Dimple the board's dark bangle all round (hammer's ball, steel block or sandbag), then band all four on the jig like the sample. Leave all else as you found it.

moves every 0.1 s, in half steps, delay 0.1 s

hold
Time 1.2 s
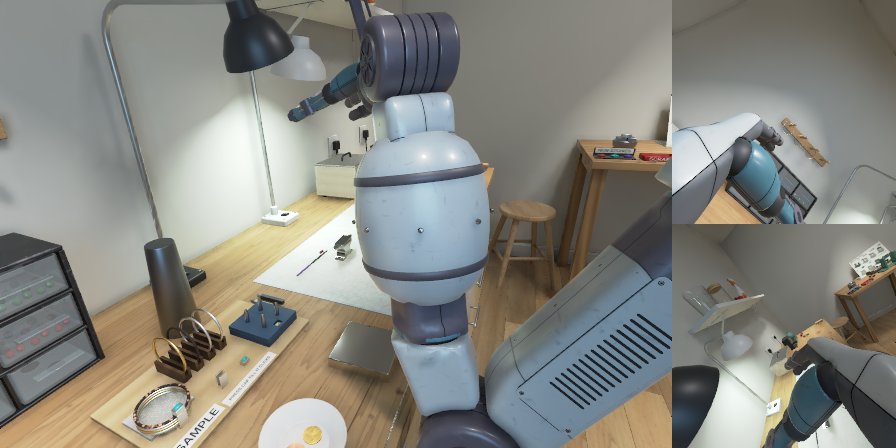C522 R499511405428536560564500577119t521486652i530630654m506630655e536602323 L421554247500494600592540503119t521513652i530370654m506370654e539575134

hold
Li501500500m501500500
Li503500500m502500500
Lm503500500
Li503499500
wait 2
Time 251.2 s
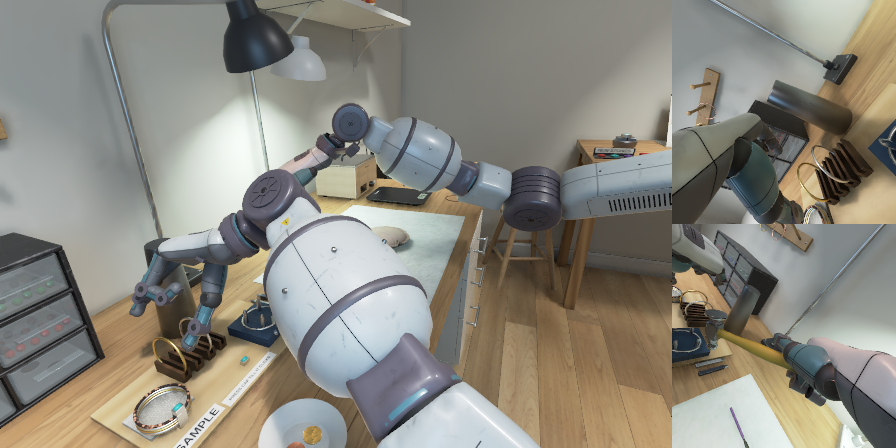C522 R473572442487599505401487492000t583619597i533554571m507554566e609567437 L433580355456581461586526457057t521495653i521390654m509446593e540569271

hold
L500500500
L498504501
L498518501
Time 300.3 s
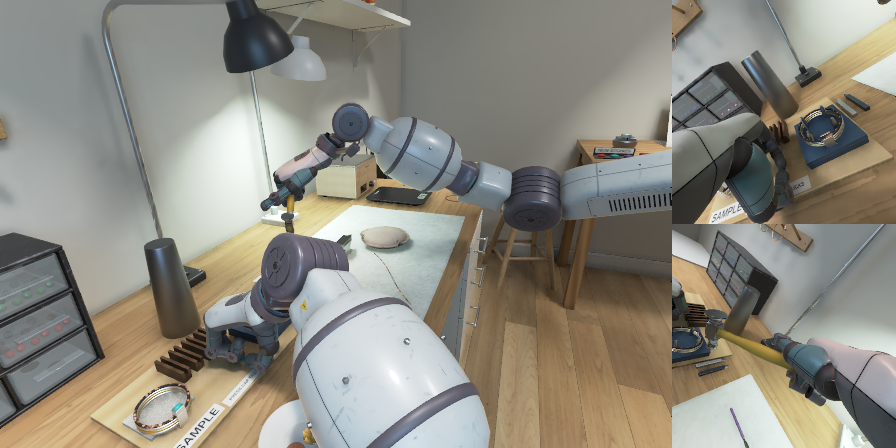C522 R473572442486599505401487492000t583619597i533554571m507554566e608568437 L458605359489599502594511467000t524456633i528431635m509446590e548584255

L500502500m500500496
Li501505498m500500496
Lm500500496
hold
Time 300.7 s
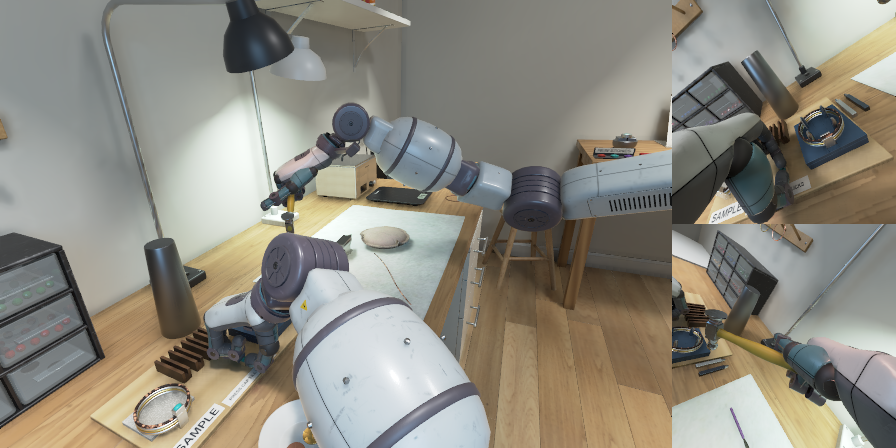C522 R473572442486599505401487492000t583619597i533554571m507554566e609568437 L458605359489599502594511467000t524456633i527431635m509446585e548584255

Lm500500496
hold
Lm500500496
hold
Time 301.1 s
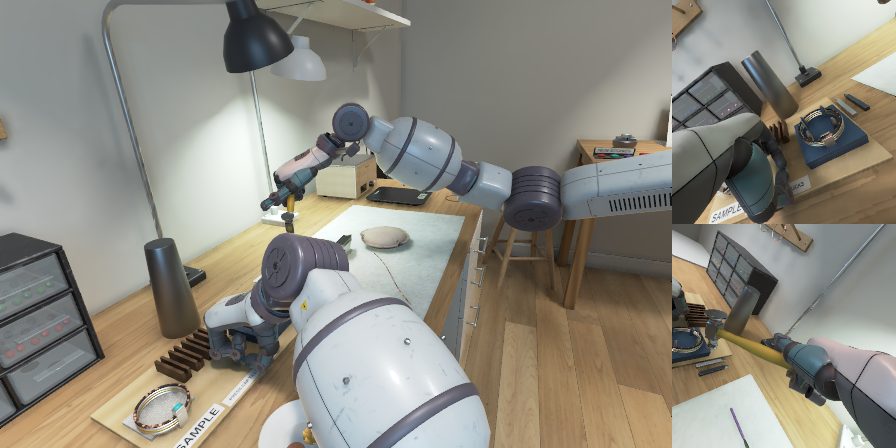C522 R473572442486599505401487492000t583619597i532554571m507554566e609568437 L458605359489599502594511467000t524456633i528431635m509446581e548584255

Lm500499498
hold
hold
L500490500
L500478500501498497500
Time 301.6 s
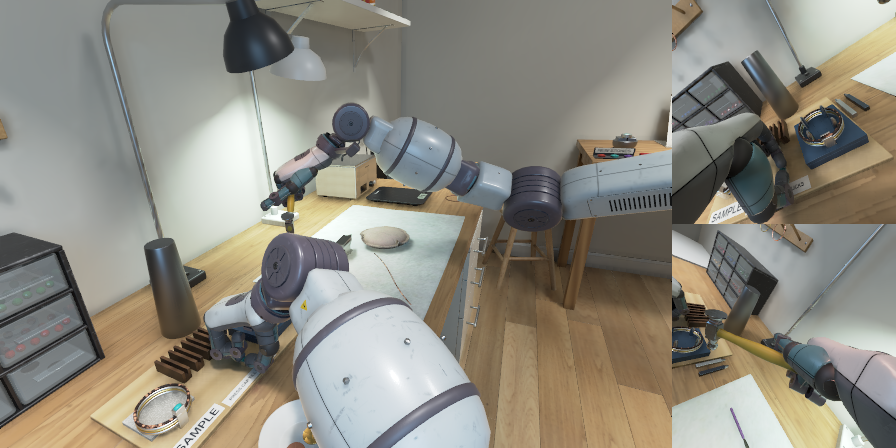C522 R473572442486599505401487492000t583619597i533554571m507554566e609568437 L458605359489599502594511467000t524456633i528431635m509445579e548584255

L500456500
L501442502
L507434512
L515442528
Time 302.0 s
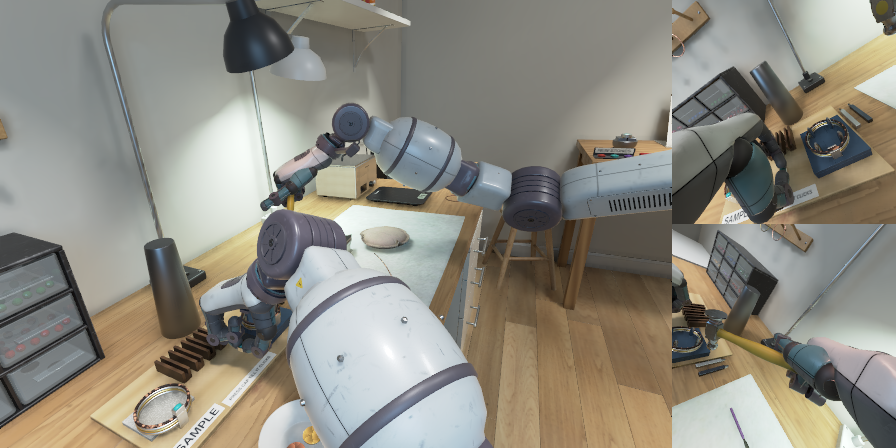C522 R473572442487599505401487492000t583619597i533554571m507554566e608568437 L458598359490599502594510468000t524456633i528431636m509445579e547582256

L525464551
L534486569e492494548
L538500575e495500553
L538504571e499502550
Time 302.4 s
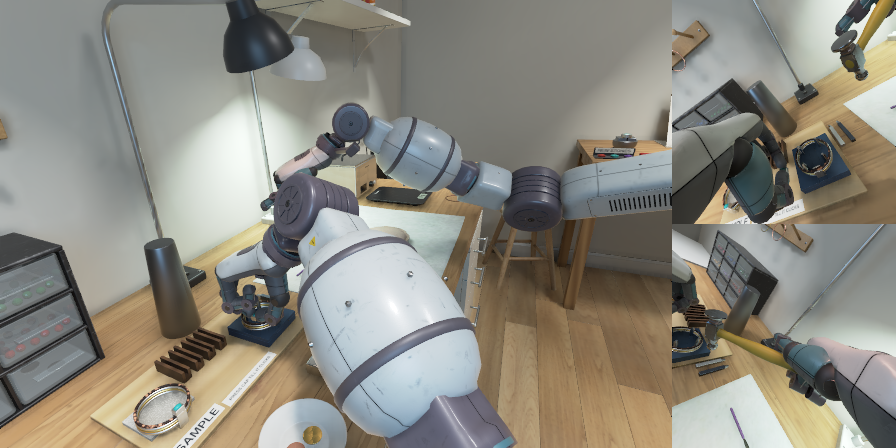C522 R473572442487599505401487492000t583619597i533554571m507554566e609568437 L464590370490599502594510468000t524456633i528431636m509445579e545579263

L526514550e502508537
L514522526
L505522508
L501510502
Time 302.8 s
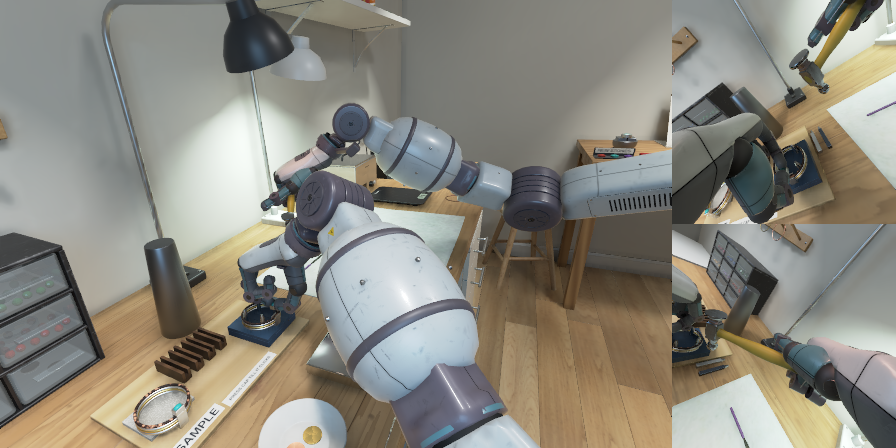C522 R473572442487599505401487492000t583619597i533554571m507554566e609568437 L468593378490599502594510468000t524456633i528431636m509445579e545580271

hold
hold
L500502500t502491496i502509495m500500501
L499506498498498501500t503485493i503514491
L499510498t503483492i503516490
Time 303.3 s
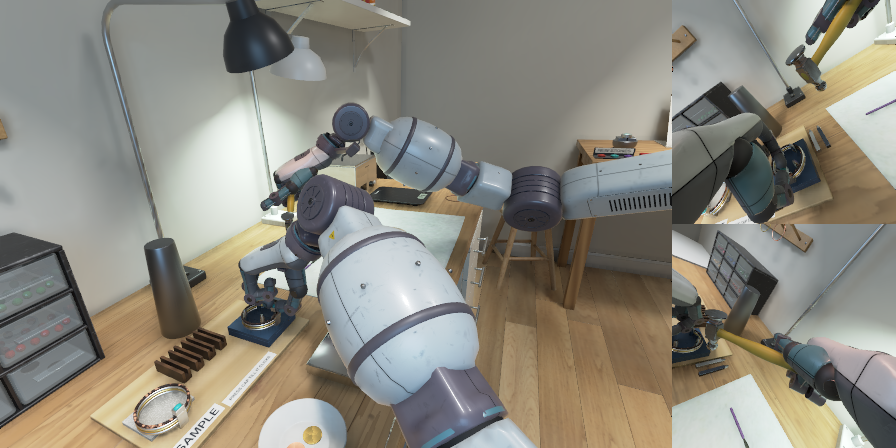C522 R473572442486599505401487492000t583619597i533554571m507554566e609567437 L468594379490599502594510468000t524456633i528431636m509445579e545581271

L499510498
L500510500498500501500t503482491m500499499
L500508500
L500508500
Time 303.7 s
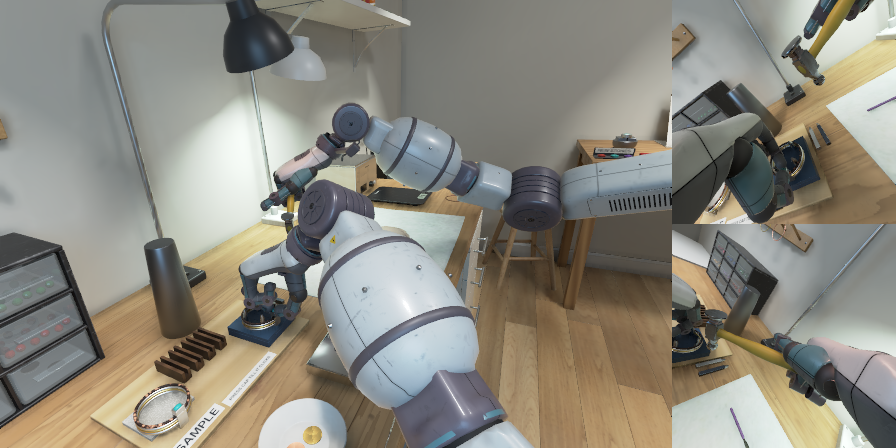C522 R473572442486599505401487492000t583619597i533554571m507554566e609568437 L468596378489599501594510469000t524456633i527431636m509445579e546582271

L500500500
hold
L500500500
hold
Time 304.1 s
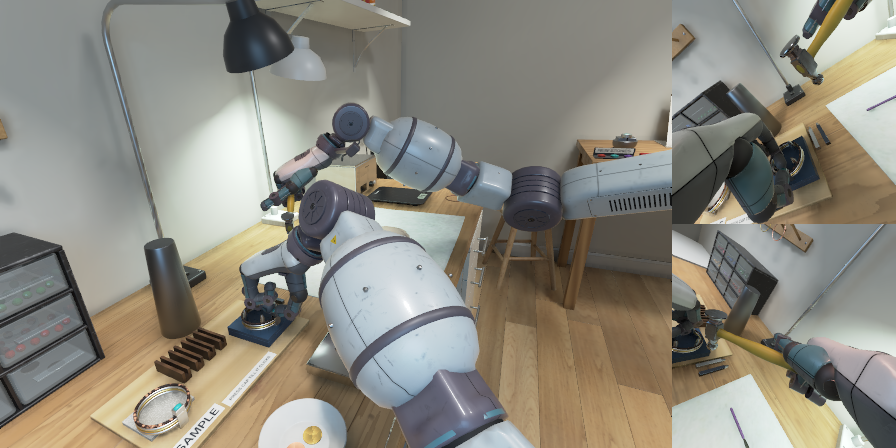C522 R473572442486599505401487492000t583619597i533554571m507554566e609568437 L468596378489599501594511469000t524456633i527431636m509444579e546582271

hold
hold
L500502500
L500504500
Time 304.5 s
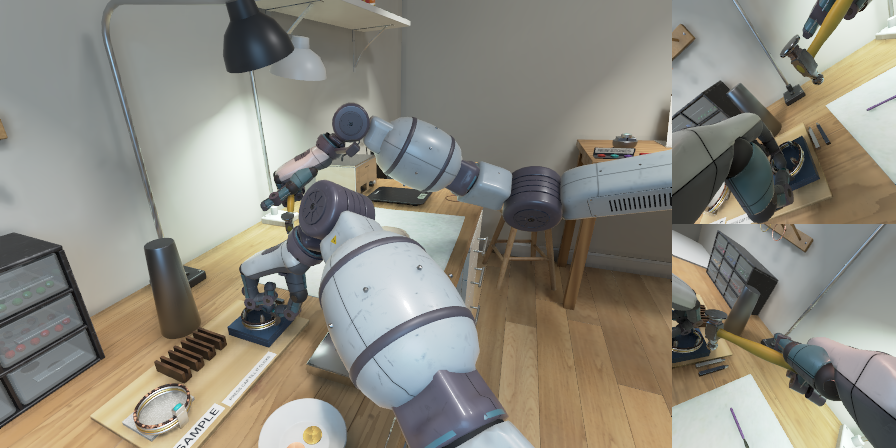C522 R473572442486599505401487492000t583619597i533554571m507554566e609568437 L468596378489599501594511469000t524456633i527431636m509444579e546582271

L500506500
hold
hold
L500508500
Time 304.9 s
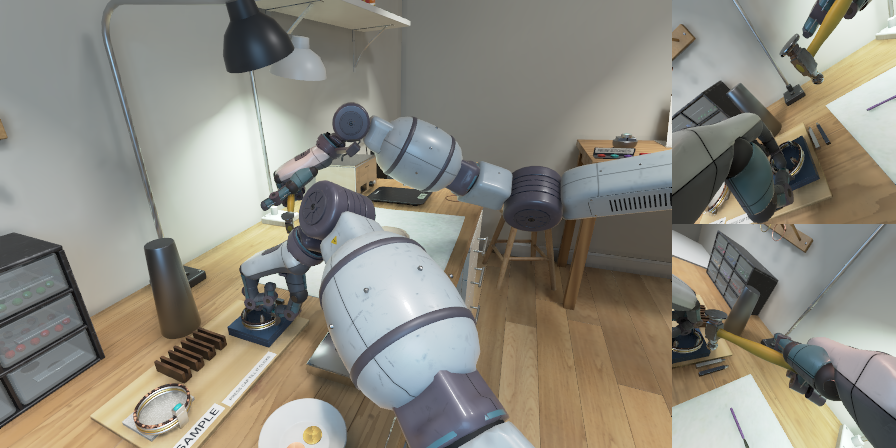C522 R473572442486599505401487492000t583619597i533554571m507554566e609567437 L468596378489599501594511469000t524456633i527431636m509444579e546582271

L500510500
L499512498
hold
L500514500
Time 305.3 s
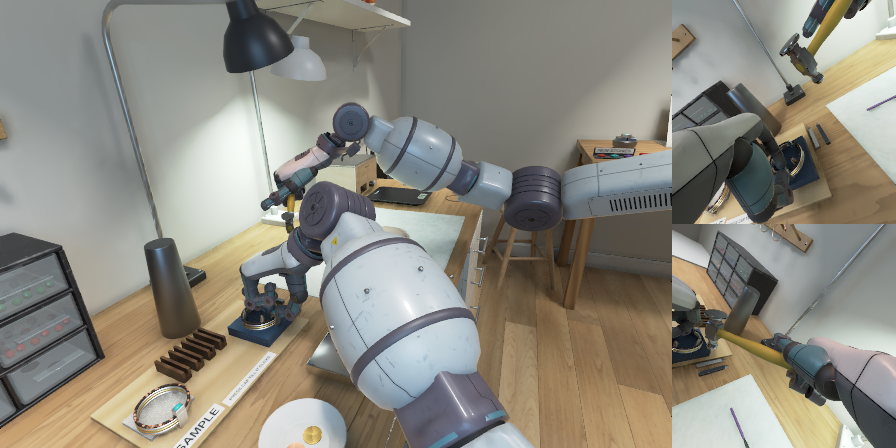C522 R473572442486599505401487492000t583619597i533554571m507554566e609568437 L468596378489599501594511469000t524456633i527431636m509444579e546582271

hold
L500512500
hold
hold
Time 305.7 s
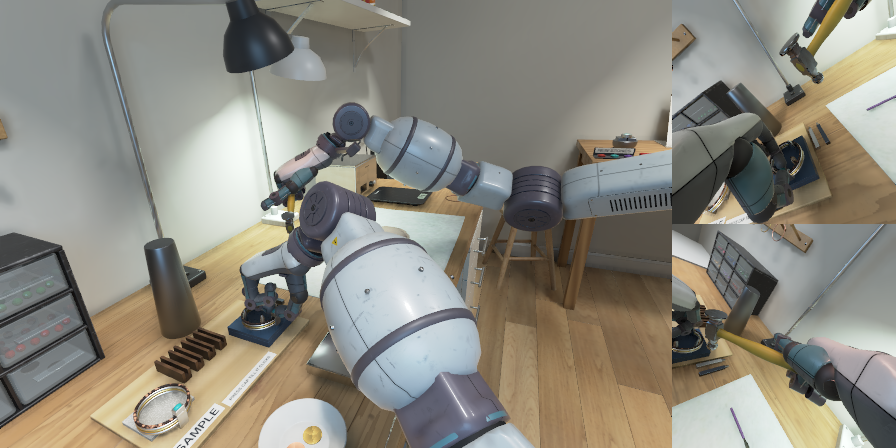C522 R473572442486599505401487492000t583619597i533554571m507554566e609568437 L468596378489599501594511469000t524456633i527431636m509444579e546582271

L500514500
L500516500
L498518501
hold
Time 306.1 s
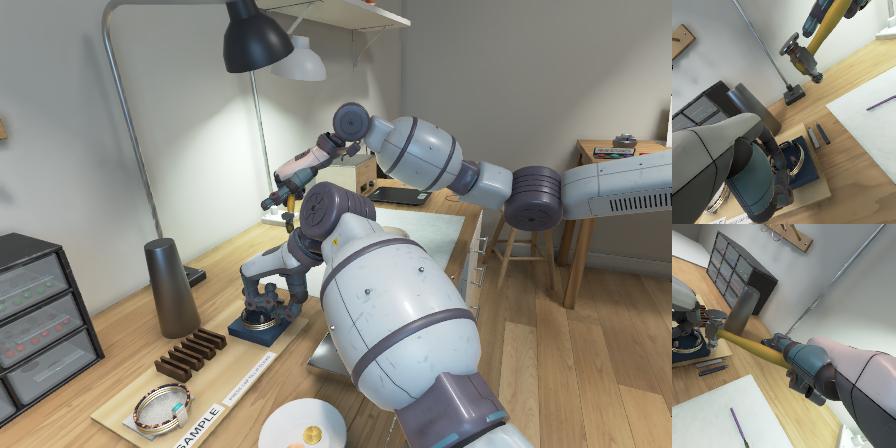C522 R473571442486599505401487492000t583619597i533554571m507554566e609568437 L468596378489599501594511469000t524456633i527431636m509444579e546582271

L500518500
L500518500
hold
hold
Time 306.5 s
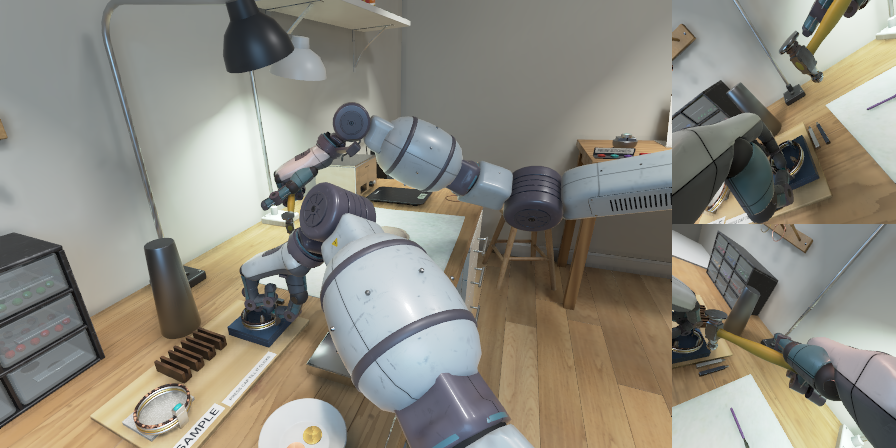C522 R473571442486599505401487492000t583619597i533554571m507554566e609568437 L468597378489599501594511469000t524456633i527431635m509444579e546583271

L500514500t503484493i503516491
L500510500t503486494i503514492
L498508501t503488495i503513493
L498504501t502489495i501512493
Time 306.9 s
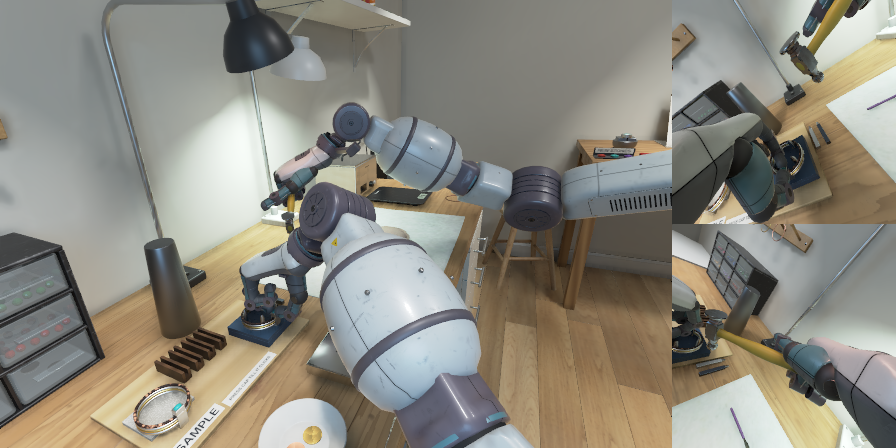C522 R473572442486599505401487492000t583619597i533554571m507554566e609568437 L468597378489599501594511469000t525456633i529431636m509444579e546583271

L501502502t501490496i500511494
L501498502t501490496
L500494500i501509495
L499492498t503491496
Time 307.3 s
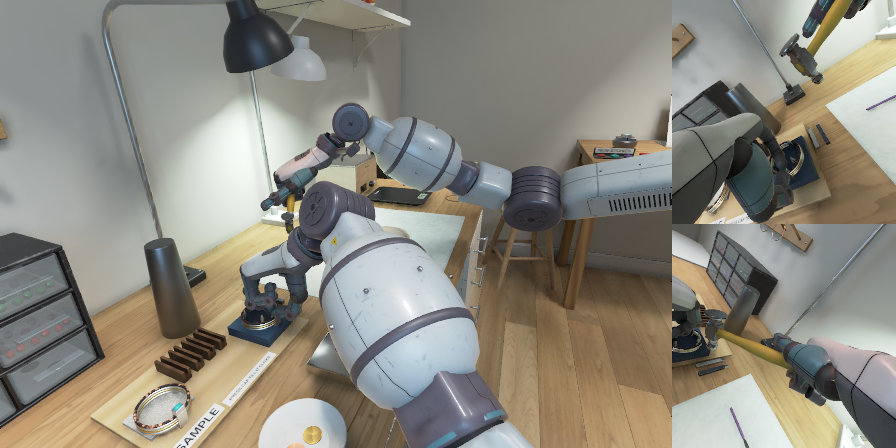C522 R473572442486599505401487492000t583619597i533554571m507554566e609568437 L468596378489599501594511469000t524456634i528432636m509444579e546582271

hold
hold
hold
L500502500
L500504500
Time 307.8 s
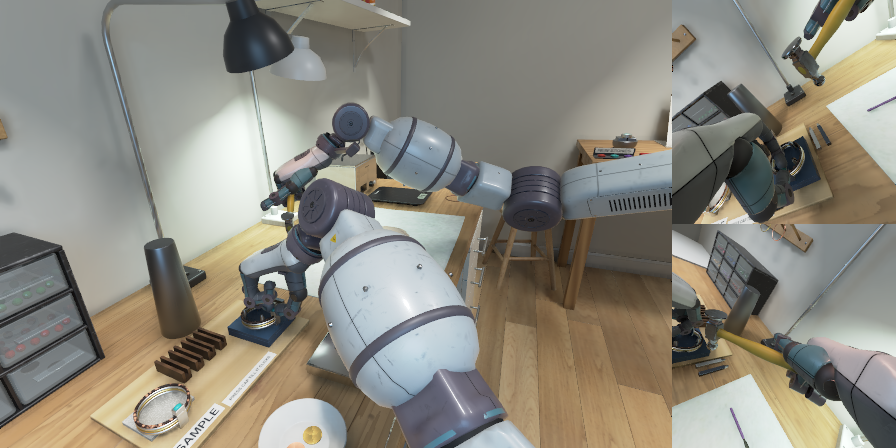C522 R473572442486599505401487492000t583619597i533554571m507554566e609567437 L468595378489599501594511469000t525456634i528432636m509444579e546582271

L500508500
L500506500
L500504500
hold
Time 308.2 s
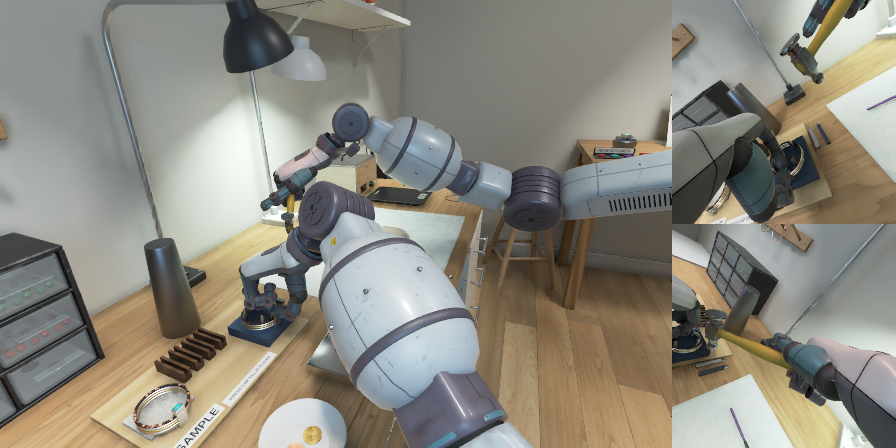C522 R473572442486599505401487492000t583619597i533554571m507554566e609567437 L468596378489599501594511469000t525456634i528432636m509444579e546582271

hold
Lt501496498i500504498
Lt501500500i500501500
Lt500501500i500499500
Lt500501500
Lt500501500i500498500
Lt500502500
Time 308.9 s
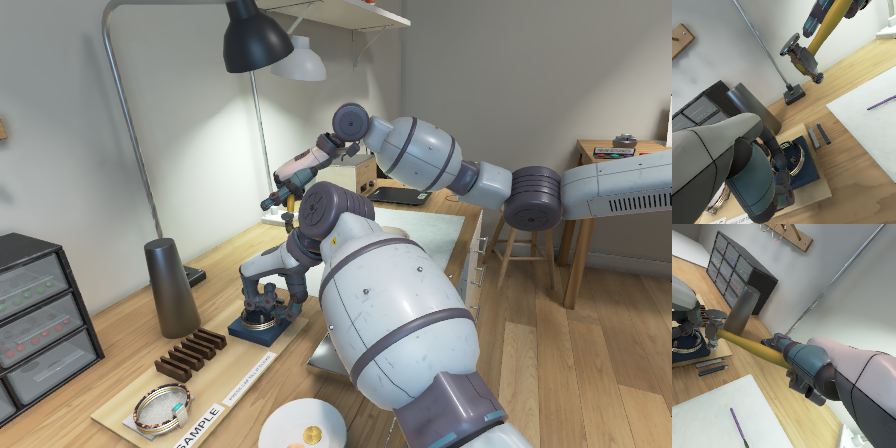C522 R473572442486599505401487492000t583619597i533554571m507554566e609568437 L468596378489599501594511469000t525457634i528431636m509444579e546582271

Lt500506500i500494500m500500501
Lt500509500i499489499m500501506
Lt500506500i498491500m500500507
Lt499502500i498495500m500500507
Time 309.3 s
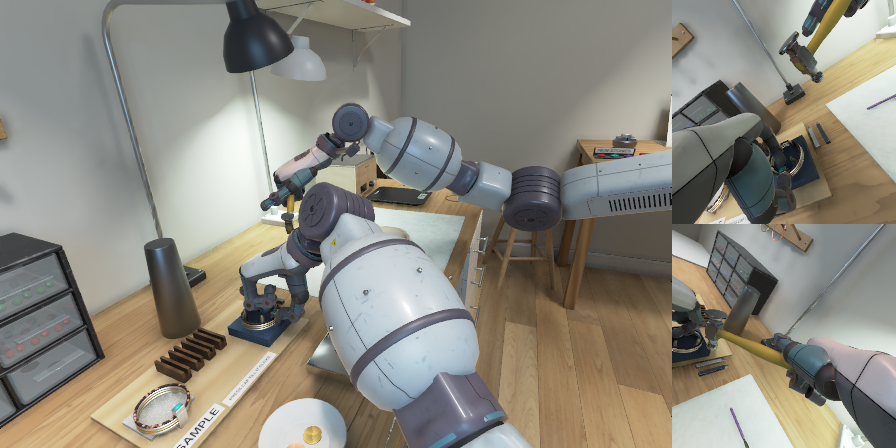C522 R473572442486599505401487492000t583619597i533554571m507554566e609568437 L468597378489599501594511469007t525462634i528425636m509444580e546583271

Lt500498500i499500500m500500507
Lm500501506
Lm500501505
Lm500501503
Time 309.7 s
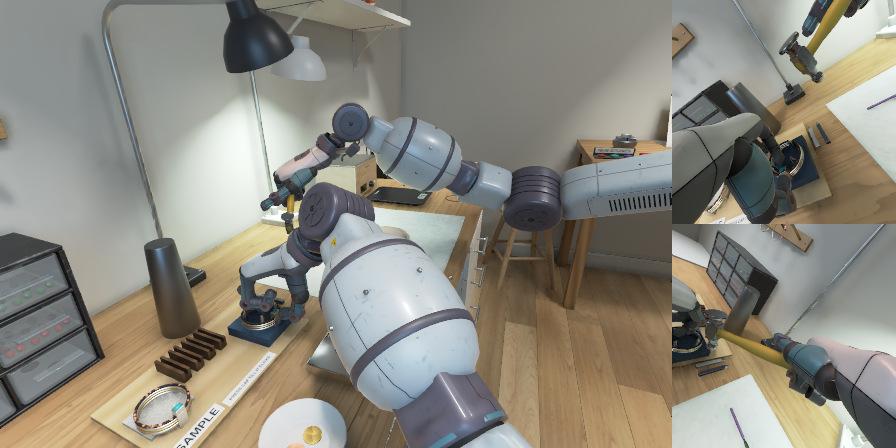C522 R473572442486599505401487492000t583619597i533554571m507554566e609568437 L468597378489599501594511469010t524463634i526421635m509445590e546583271

L500496500
L500488500
L500472500
L502454499
L508440497
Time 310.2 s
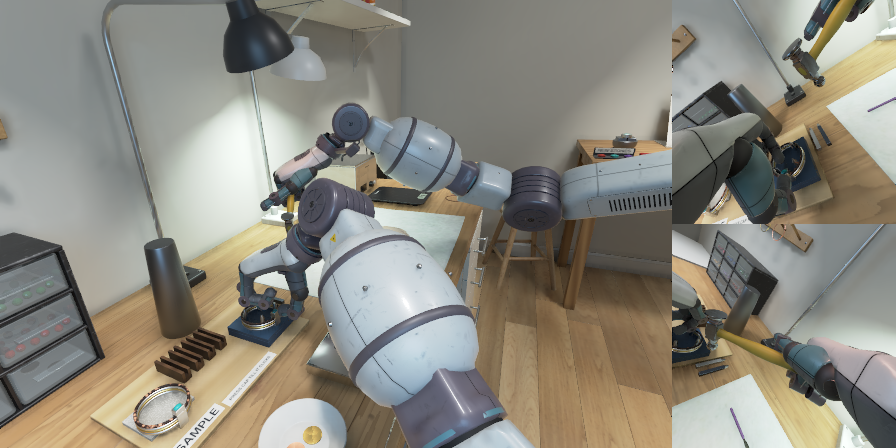C522 R473572442487599505401487492000t583619597i533554571m507554566e609568437 L468594378489599501594511469009t525463634i526421635m509446592e545582271

L516432492e486470497
L524436490e489474490
L528450485e491482486
L524470490
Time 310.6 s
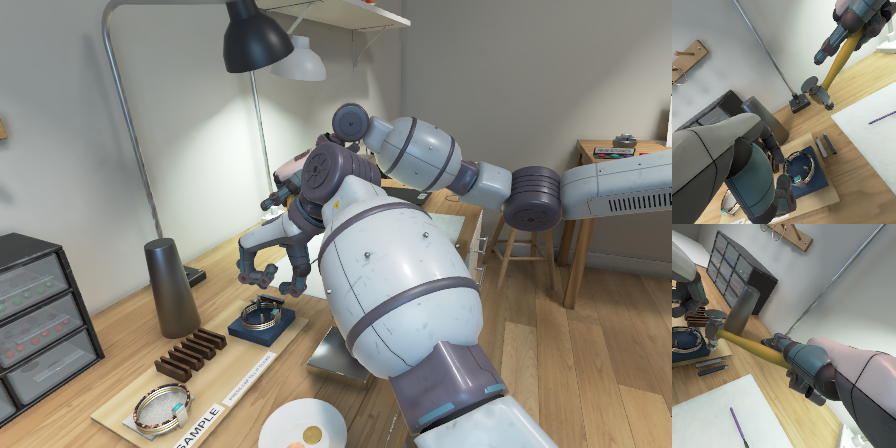C522 R473572442486599505401487492000t583619597i533554571m507554566e609567437 L471582377489599501594511469009t525463634i526421635m509446592e543576271

hold
hold
hold
hold
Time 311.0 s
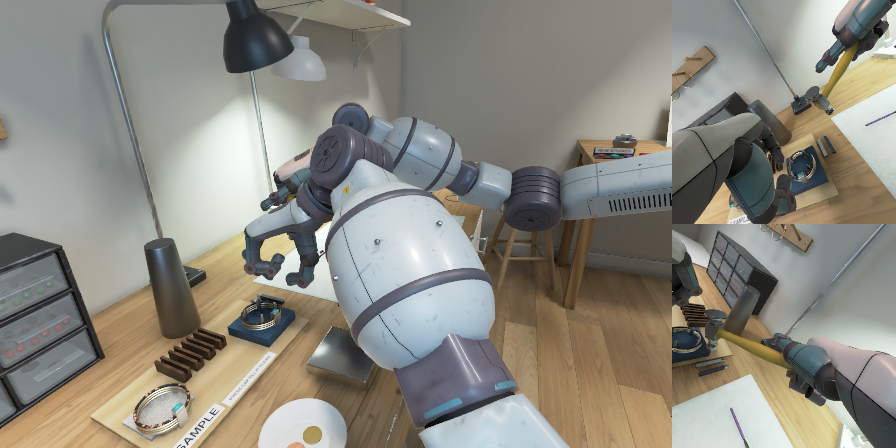C522 R473572442486599505401487492000t583619597i533554571m507554566e608568437 L474578375489599501594511469009t525463634i526421635m509446592e543576270

hold
Lt500503505i499495507m499500506
Lt500517515i500479517m499498524
Lt501536519i501461518m498473550
Lt501542514i504458510m500433554
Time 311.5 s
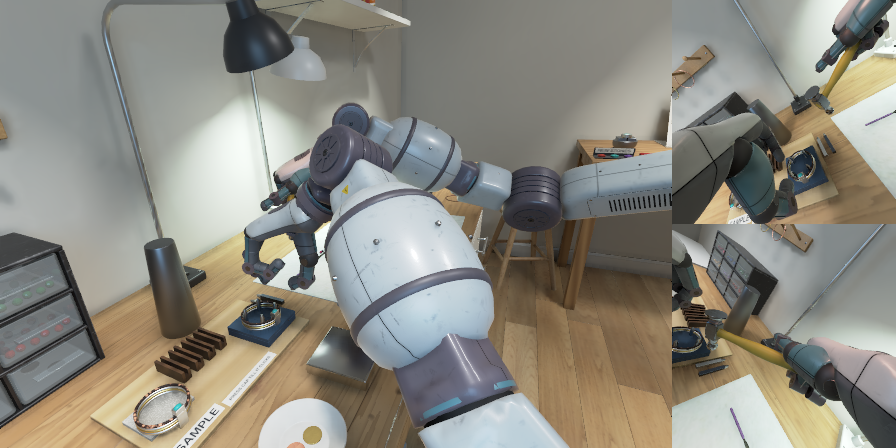C522 R473572442486599505401487492000t583619597i533554571m507554566e608568437 L474578375489599501594511469025t525472644i525407649m508446608e543576270

Lt499533504i506475502m501435536
Lt496518499i506492500m503452513
Lt496508498i505496499m502478500
hold
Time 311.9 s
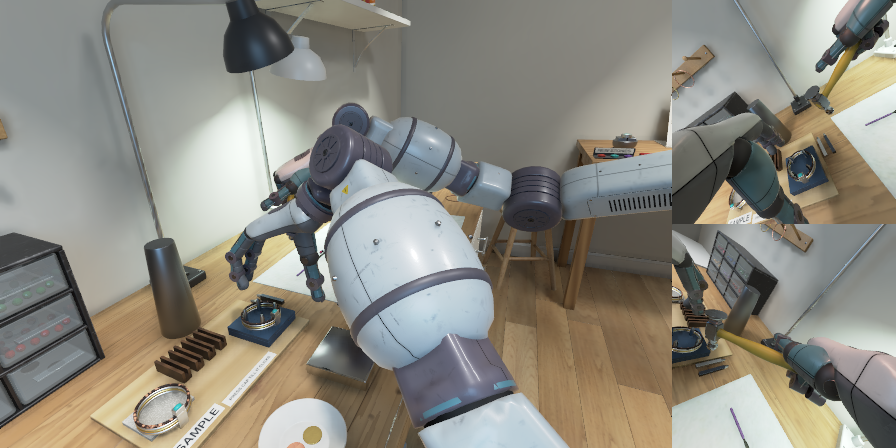C522 R473572442486599505401487492000t583619597i533554571m507554566e608568437 L474578375489599501594511469117t523512652i532374655m509377656e543576270

L504498500501500502500t499498501i501502500m500501499
L521490496505500508500t500494502i500505500m500508500
R500494500 L542480495508502516500t500490501i500507499m500511500
R502472499 L566470492512504526500t500489501i500505498m500511500
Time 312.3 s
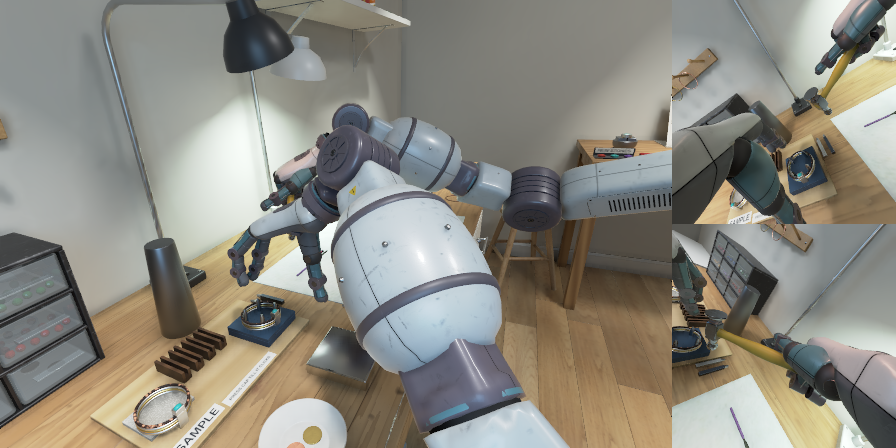C522 R473572442487599505401487492000t583619597i533554571m507554566e608568437 L476577375486599503594515469111t521510653i533380657m509377655e543576269

R507452493497502499500 L579464490513504532500t500489500m500511500
R535460473493510497500 L587462488514504534500t500490500i500504499m500511500e521526444
R562486452491518494500 L588462490514506534500t500490500i500507500m500511500e521524447
R580514440489522493500 L586464491513506536500t500490500i500510500m500511500e521524451
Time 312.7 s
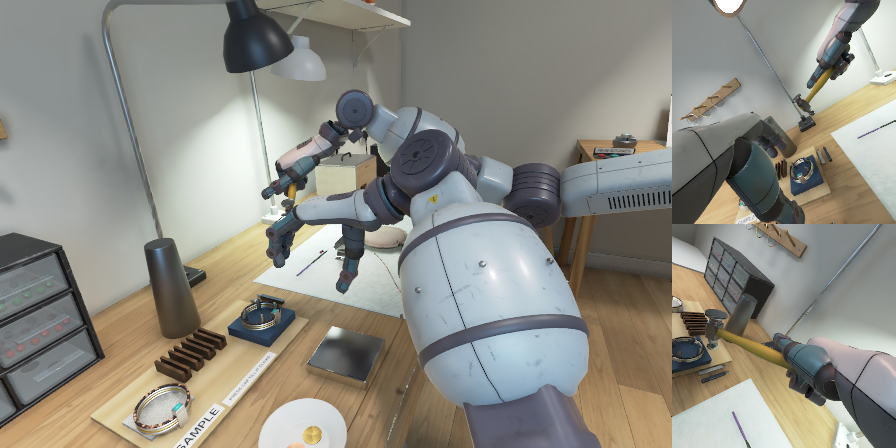C522 R475565440487599504401487495000t583619597i533554571m507554566e608566438 L489570374467594511588535469091t521498654i533385654m509389655e547582259

R583524436487524491500 L586466491513504536500t500490500i501511500m500511500e522526460
R584528438486524492500 L586466491515504535500t500491500i501511500m500512500e521524466
R584526438487524491500 L586464491514504534500t500491500i500511500m500512500e521524470
R584528435486524490500 L585466492514506534500t500491500i500511500m500512500e522524474
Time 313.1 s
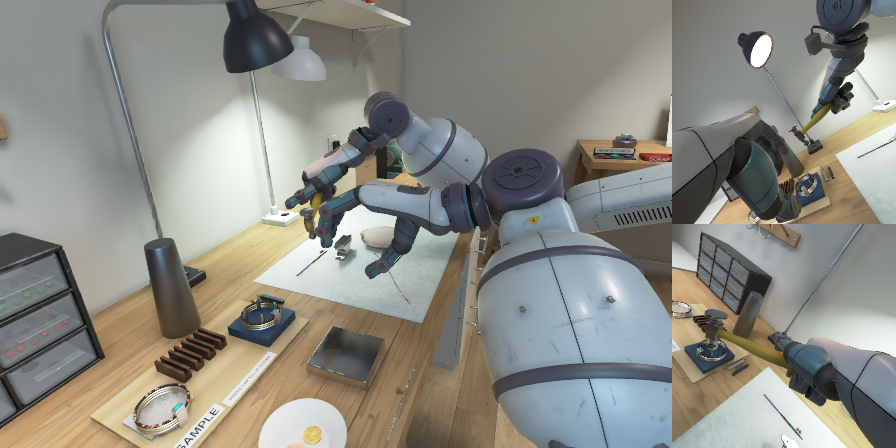C522 R494569426491600497401492514000t583619597i533554571m507554566e617579440 L507561372443579523574561471062t521485654i534399655m509405655e551587250

R583526433486524490500 L585464492515506535500t500491500i500511500m500510500e521524477
R584530435486524490500 L583468490513504536500t500491500i500511500m500505500e522528479
R585528437486524490500 L582466491513504536500t500490500i500505500m500503500e524526485
R585528437486524490500 L581468494515504535500t500496500i500505500e523526488
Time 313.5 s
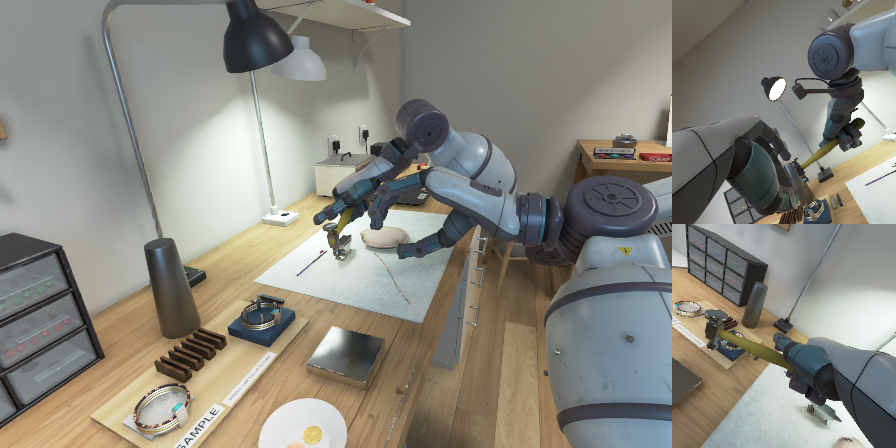C522 R508574414495599491404498529000t583619597i533554571m507554566e624591438 L521554370429563532558578475042t521475654i534411655m509415655e555592245

R582528439486524490500 L573474496514504534500t500495500i500503500
R569524447489520493500 L536506508511504529500t500497499m500502499
R549516462491514494500 L491536523508504521500t501489497i499505499m500505498
R527508479494508494500 L465550527505502511500t500497499i500501500m500501500e519518486
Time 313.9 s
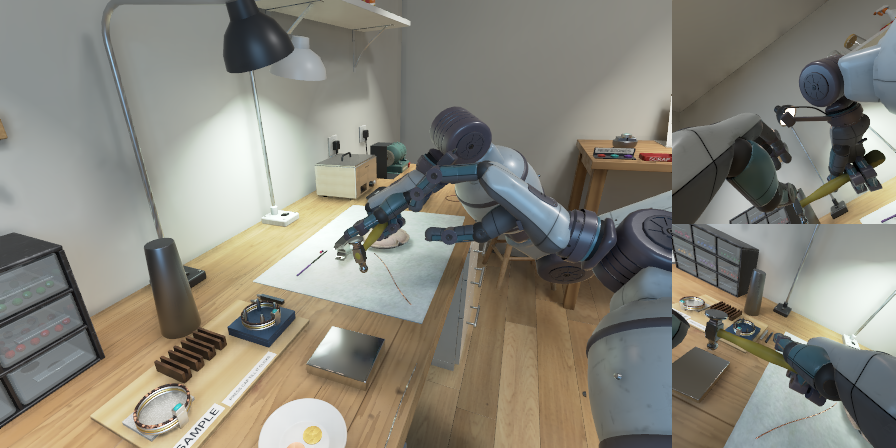C522 R526580402497599483411505545000t583619597i533554571m507554566e629601434 L534550371418541539537591482031t521468653i534416655m509417654e560598242

L462542522t500501500m500499500e507508493
L476524510m500497501
L490510504
hold
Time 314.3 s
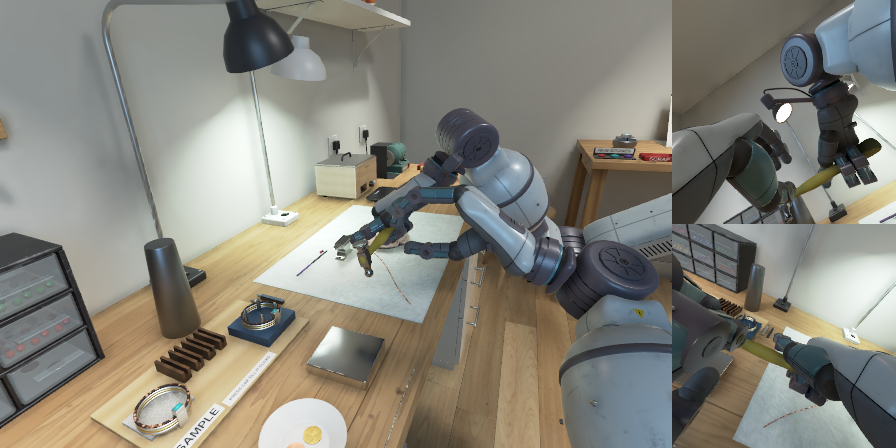C522 R528581400499598481412508547000t583619597i533554571m507554566e630603432 L528557374416537540533593484029t521467653i534417655m509417654e563600240

hold
hold
R500500500 B500499500
B500497500
B501493500
